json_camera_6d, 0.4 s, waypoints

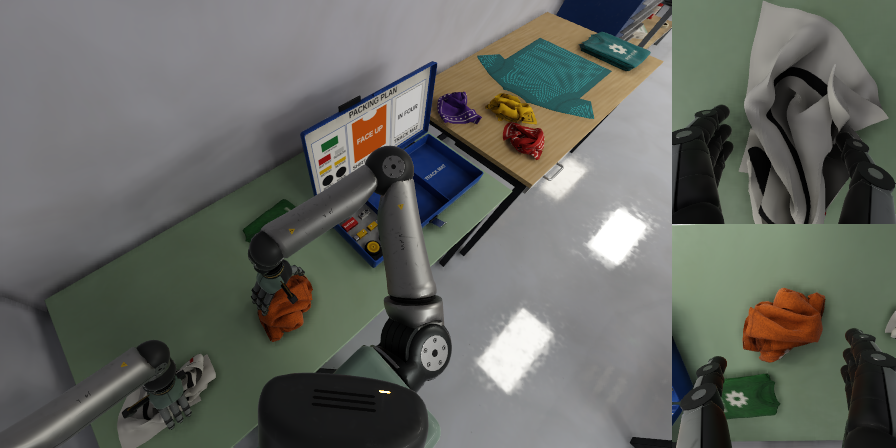R -159 186 869, -2 52 85, -74 57 -36, 126, tips 0 -75 145, 23 74 147, 0 74 147, -23 74 147. L -481 502 872, -27 66 70, -65 -66 38, 118, tips 0 69 145, 23 -67 147, 0 -67 147, -23 -67 147. Base. Camera 1053, 3 -52 -85
{"right": {"position": [-0.159, 0.186, 0.869], "rotation": [0.678, 0.633, -0.374, -0.735, 0.572, -0.363], "gripper": 0.126, "thumb": [0.000, -0.075, 0.145], "index": [0.023, 0.074, 0.147], "middle": [0.000, 0.074, 0.147], "ring": [-0.023, 0.074, 0.147]}, "left": {"position": [-0.481, 0.502, 0.872], "rotation": [-0.710, 0.353, -0.609, -0.651, -0.660, 0.376], "gripper": 0.118, "thumb": [0.000, 0.069, 0.145], "index": [0.023, -0.067, 0.147], "middle": [0.000, -0.067, 0.147], "ring": [-0.023, -0.067, 0.147]}, "base": [0.000, 0.000, 0.000]}

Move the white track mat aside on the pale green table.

{"right": {"position": [-0.159, 0.186, 0.869], "rotation": [0.678, 0.633, -0.374, -0.735, 0.572, -0.364], "gripper": 0.126, "thumb": [0.000, -0.075, 0.145], "index": [0.023, 0.074, 0.147], "middle": [0.000, 0.074, 0.147], "ring": [-0.023, 0.074, 0.147]}, "left": {"position": [-0.481, 0.507, 0.880], "rotation": [-0.711, 0.354, -0.608, -0.650, -0.660, 0.376], "gripper": 0.118, "thumb": [0.000, 0.070, 0.144], "index": [0.023, -0.067, 0.147], "middle": [0.000, -0.067, 0.147], "ring": [-0.023, -0.067, 0.147]}, "base": [0.000, 0.000, 0.000]}
